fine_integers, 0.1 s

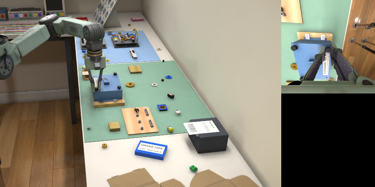R 630 -31 870, 0 0 -100, -100 -4 0, 13. Base. Camera 542 -1400 1578, 18 86 -48, 98 -19 2
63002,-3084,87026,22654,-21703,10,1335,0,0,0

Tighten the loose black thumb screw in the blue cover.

63018,-3062,87030,16826,-26530,-4,786,6,-4,0
